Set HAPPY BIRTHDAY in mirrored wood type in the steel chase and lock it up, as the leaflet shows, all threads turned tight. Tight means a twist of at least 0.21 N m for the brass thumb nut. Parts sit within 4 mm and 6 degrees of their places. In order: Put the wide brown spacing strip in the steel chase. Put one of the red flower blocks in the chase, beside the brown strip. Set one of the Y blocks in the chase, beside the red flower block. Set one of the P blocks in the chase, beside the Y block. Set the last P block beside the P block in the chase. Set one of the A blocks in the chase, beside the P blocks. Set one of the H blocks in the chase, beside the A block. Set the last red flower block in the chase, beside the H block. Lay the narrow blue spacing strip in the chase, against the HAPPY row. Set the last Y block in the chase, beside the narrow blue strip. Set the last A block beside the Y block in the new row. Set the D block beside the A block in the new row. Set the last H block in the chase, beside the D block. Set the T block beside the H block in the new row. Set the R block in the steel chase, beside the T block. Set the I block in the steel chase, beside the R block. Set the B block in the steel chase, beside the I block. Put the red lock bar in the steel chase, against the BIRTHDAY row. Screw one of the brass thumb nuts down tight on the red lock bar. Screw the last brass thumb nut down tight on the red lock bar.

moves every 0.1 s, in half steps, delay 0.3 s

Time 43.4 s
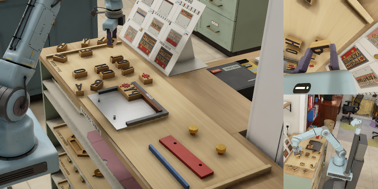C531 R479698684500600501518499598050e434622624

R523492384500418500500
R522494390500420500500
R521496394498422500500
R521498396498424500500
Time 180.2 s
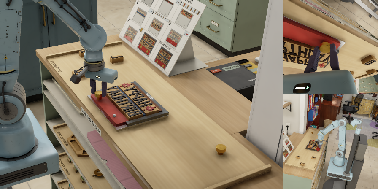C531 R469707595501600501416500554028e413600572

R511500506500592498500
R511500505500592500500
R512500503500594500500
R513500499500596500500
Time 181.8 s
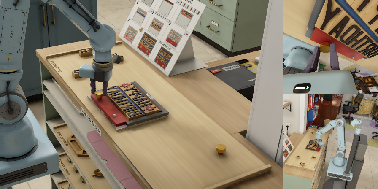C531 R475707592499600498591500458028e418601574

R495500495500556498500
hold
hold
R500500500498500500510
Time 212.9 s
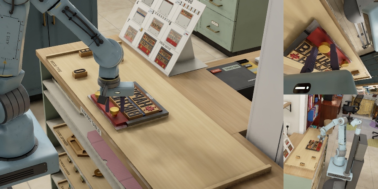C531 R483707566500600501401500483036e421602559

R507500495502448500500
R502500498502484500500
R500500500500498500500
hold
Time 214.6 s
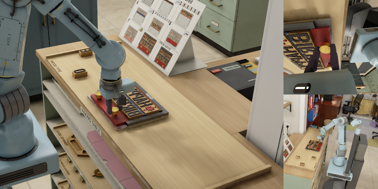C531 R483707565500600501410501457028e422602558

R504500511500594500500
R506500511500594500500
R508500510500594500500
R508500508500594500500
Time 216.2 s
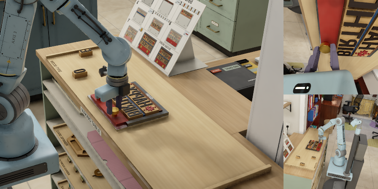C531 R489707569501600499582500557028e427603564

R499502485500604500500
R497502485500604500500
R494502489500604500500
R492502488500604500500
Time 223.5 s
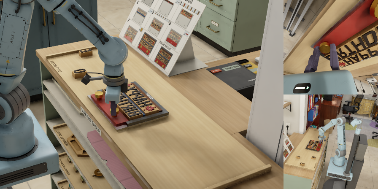C531 R487707570501600500521500598028e426603563

R510502490500604498500
R509502488500604500500
R505502487500602500500
R503502486500604500500
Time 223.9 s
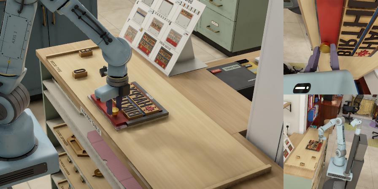C531 R489707569501600499584500554028e428603564

R499502485500604500500
R497502487500604500500
R494502489500604500500
R492502490500602500500
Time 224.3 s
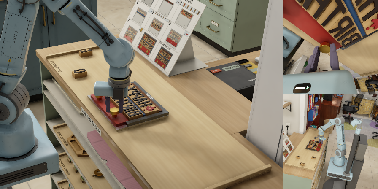C531 R490707566500600499598500478028e428603565

R490502492500604500500
R489502494500602500500
R493502496500568500500
R498502500500526500500
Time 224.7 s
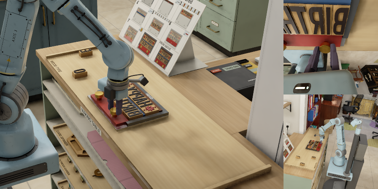C531 R489708564499600500561500421028e428603566

hold
hold
R500502500500498500510
R500502500500498500507
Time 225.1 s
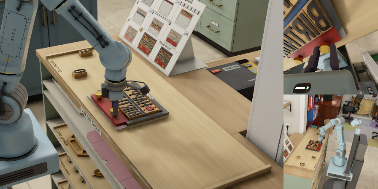C531 R487708563499600500514500401028e427603567

hold
hold
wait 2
R502500500500496500500
R506498501500466500500
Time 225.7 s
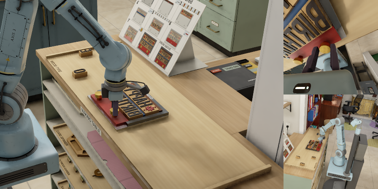C531 R487708563499600500515500401035e427603567

R510496500500426500500e505502489
R512496503500404500500e507502487
R513500507500398500500
R510500512500396500500
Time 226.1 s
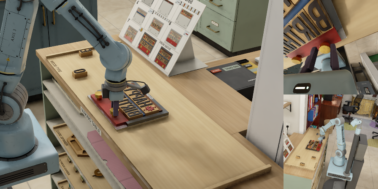C531 R488708564499600500533500406035e427603566

R507500514500392500500
R505500515500392500500
R502500517500392500500
R497500514500392500500
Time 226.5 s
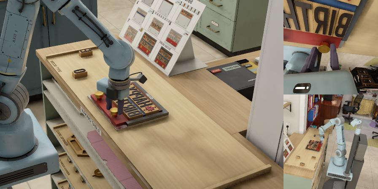C531 R490707565500600499585500448035e428603565

R493500513500394500500
R493500513500396500500
R491500512500398500500
R488500510500398500500
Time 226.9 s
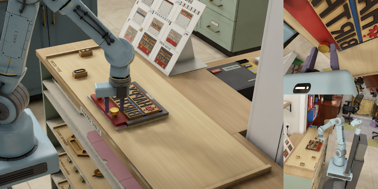C531 R490707569501600499593500538035e428603564

R487500505500400500500e488498489
R485500503500400500500e488498489
R486500499500404500500
R486500499500404500500
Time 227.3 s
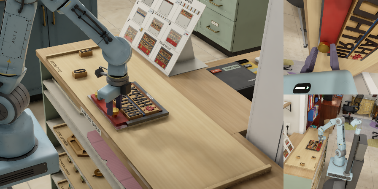C531 R488707571501600500539500592035e426603563

R487500495500406500500
R487500493500406498500
R489500494500406498500
R490500490500408500500
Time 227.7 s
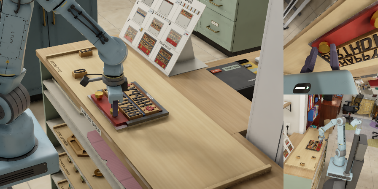C531 R485707571501600501467500594035e424602562

R492500488500408500500
R495500487500406500500
R499500487500406500500
R501500486500404500500
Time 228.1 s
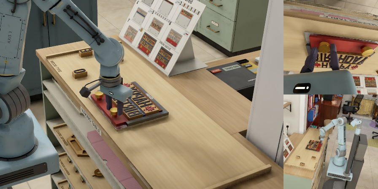C531 R483707569501600501418500557035e422602562

R503502486500404500500e504502482
R505502487500402500500e507502479
R509502488500400500500e509504479
R508500492500420498500e508502483
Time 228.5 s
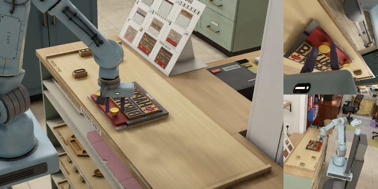C531 R482707566500600501401500488035e422602560

R505500497500460500500e504502493
R502500498500490500500
hold
hold
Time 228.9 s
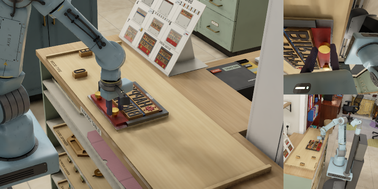C531 R484707564500600501434501425035e423603556

R500500500500500500465
hold
hold
R498500500
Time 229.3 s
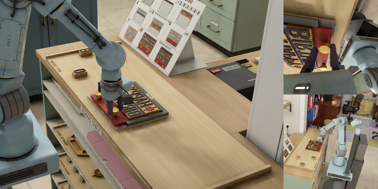C531 R484708564500600501435501424035e423603556

hold
hold
R496500501500520500500
R493500505500560500500
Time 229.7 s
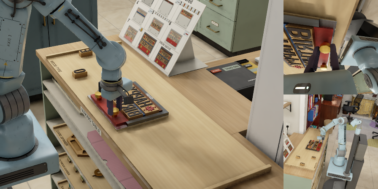C531 R485708564500600501435501424028e423603556

R492500508500588500500
R494500511500598500500
R497500514500600500500
R499500514500598500500
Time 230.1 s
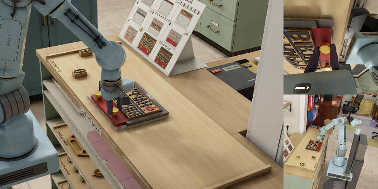C531 R484708565500600501416501446028e423602558

R501500513502594500500
R503500513502594500500
R506500511500594500500
R508500510500594500500
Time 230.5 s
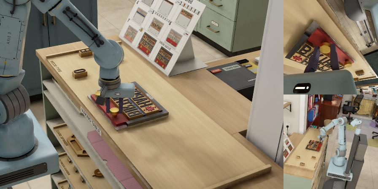C531 R483708567501600501402501518028e422602561

R510500508502594500500
R513500507502594500500
R513500505502594500500
R514500503502594500500
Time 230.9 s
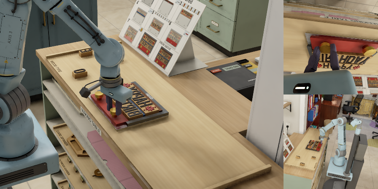C531 R484708569501600500438501579028e423602562

R514500501502596500500
R515500497502598500500
R513500495502598500500e513502497
R514500493500602500500e511502496
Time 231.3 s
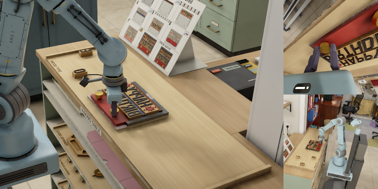C531 R486708570501600500506500600028e425603564

R512500490500604500500
R511500488500604498500
R507500487500604498500
R505500487500604500500
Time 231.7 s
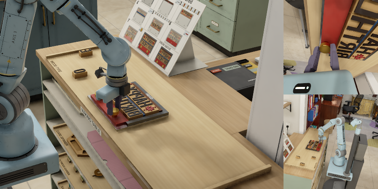C531 R489708570501600499574500567028e428603564

R501500486500604500500
R499500485500606500500
R497500487500608500500
R492500488500606500500
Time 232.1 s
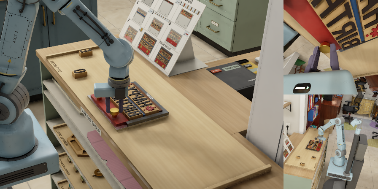C531 R490708567500600499600500494028e429603565

R492500490500604500500
R490500492500604500500
R489500494500594500500
R493500496500554500500
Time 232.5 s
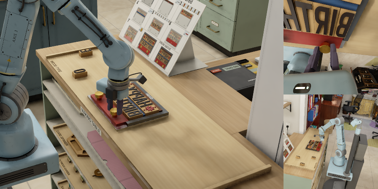C531 R489708564499600500564500424028e428603566

R498500500500518500500
hold
hold
R500500500500498500510
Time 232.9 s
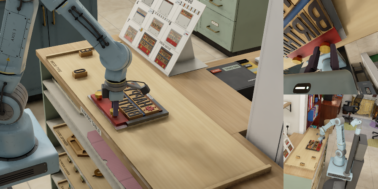C531 R487708563499600500515500401028e427603567

R500500500500498500507
hold
hold
R502500500500490500500
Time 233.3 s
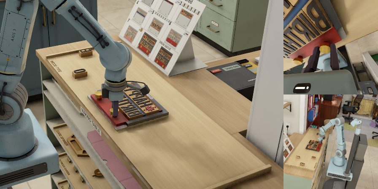C531 R487708563499600500516500401036e427603567

R506500501500454500500
R512498503500418500500
R513498505500402500500e509502488
R510500508500398500500
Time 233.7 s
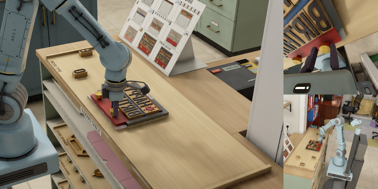C531 R488708564499600500531500405035e427603567

R508500510500396500500
R507500514500392500500
R505500515500390500500
R501500516500392500500
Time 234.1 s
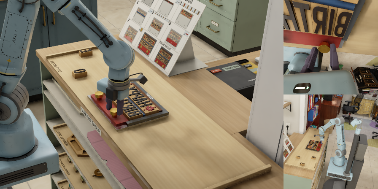C531 R490708565500600499589500453035e429603565

R497500516500394500500
R493500513500396500500
R491500512500396500500
R490500510500396500500
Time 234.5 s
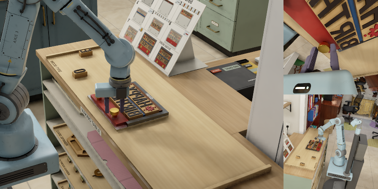C531 R491708569500600499594500534035e429603564

R486500507500398500500
R485500505500400500500
R485500503500400500500
R486500499500402500500e488498489
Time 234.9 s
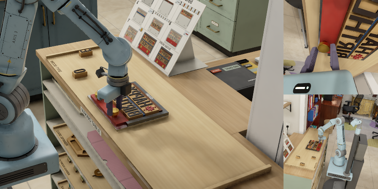C531 R488708571501600500542500591035e427603564

R486500497500406498500
R487498495500406498500
R489498494500406500500
R490500490500408500500
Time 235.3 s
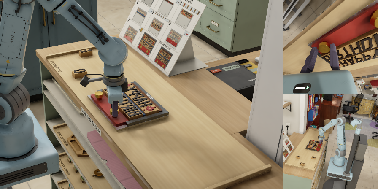C531 R485708571501600501469500595035e424602562

R492502488500408500500
R494500489500406500500
R497500487500406500500
R497500487500406498500
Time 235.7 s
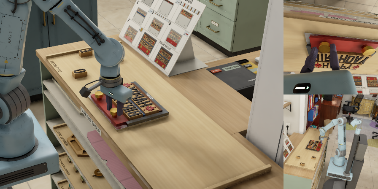C531 R483708569501600501414500552035e422602561

R501502486500404498500
R503502486500402500500
R507502487500400500500e509504477
R510500490500402500500
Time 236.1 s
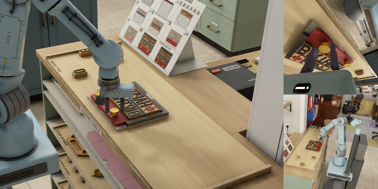C531 R482708566501600501402501482035e422602560

R508500492500432500500
R502500498500472500500
hold
hold
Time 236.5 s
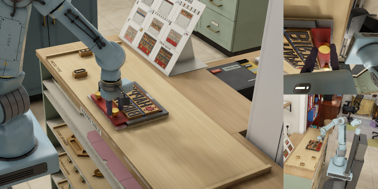C531 R484708564500600501434500424035e424603556

R500500500500502500465
hold
hold
hold
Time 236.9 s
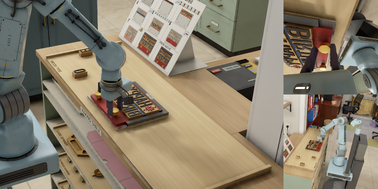C531 R484708564500600501436501423033e424603556

hold
R496500501500530500500
R494500507500572500500
R494500509500594500500
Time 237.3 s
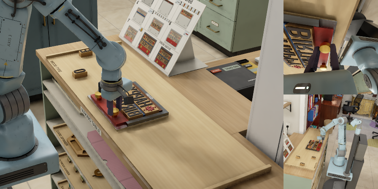C531 R484708564500600501436501423028e424603556

R495500511500596500500
R497500512500594500500
R499500512500596500500
R502500511500594500500
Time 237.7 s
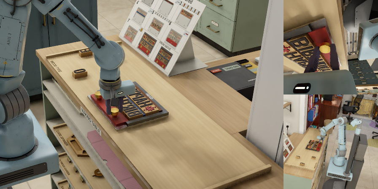C531 R483708566500600501403501475028e423602559

R504500511500594500500
R506500511500594500500
R508500510502596500500
R510500508502596500500
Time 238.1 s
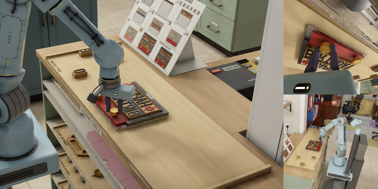C531 R483708568501600501411501546028e423602561

R511500506500596500500
R513500505502596500500
R514500503502596500500
R515500499502596500500
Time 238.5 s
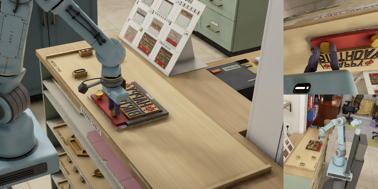C531 R485708570502600500464500593028e424602563

R513500497502596500500e513504497
R513500495500600500500
R512500492500602500500
R510500490500604500500
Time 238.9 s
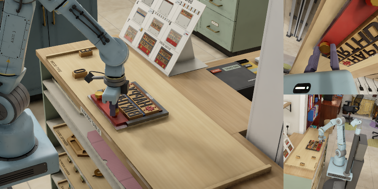C531 R488708570501600499537500593028e426603564

R508500490500604500500
R507500487500604500500
R505500487500604500500
R501500486500606500500
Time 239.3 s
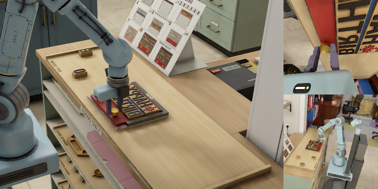C531 R490708569500600499592500539028e428603565

R498500489500608500500
R496500489500608500500
R494500489500608498500
R490502490500608498500
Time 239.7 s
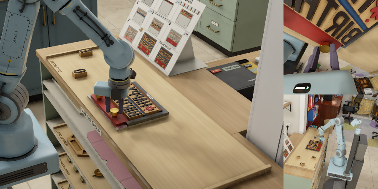C531 R490708566499600499593500463029e429603566

R490502492500606500500e492498498
R489502495500594500500
R492502498500552500500
R498502500500518500500
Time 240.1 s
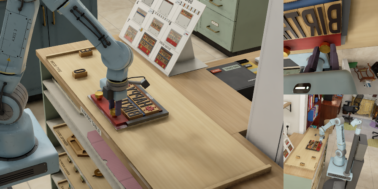C531 R488708564500600500538500407029e427603567

hold
hold
R500500500500502500517
hold
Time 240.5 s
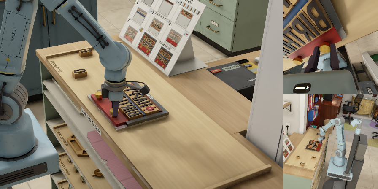C531 R487708563500600500516500401028e427603567

hold
hold
R502498500
R502492498
R500480498
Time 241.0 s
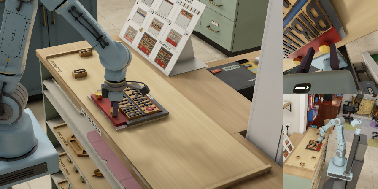C531 R487708563500600500515500401045e427603567

R500460500
R506438510500496500500
R517418534500482500500
R528410559500468500500
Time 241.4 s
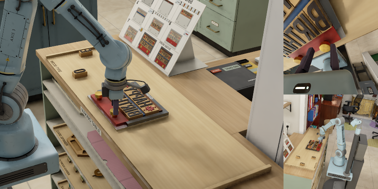C531 R488705563500600500515500401045e423602567

R537418582500454500500
R545434594500444500500
R549450603500440500500
R547464602500440500500
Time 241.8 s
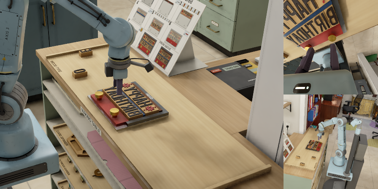C531 R492687572500600500532500405045e419601569

R542482591500448500500
R533496573500460500500
R521506545500476500500
R511512525500488500500
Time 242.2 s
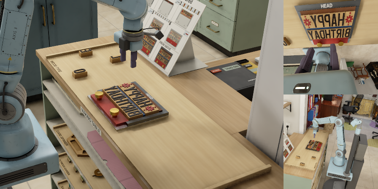C531 R502676594500600500570500428045e428603573

R504508509
R501504504500498500500
hold
hold
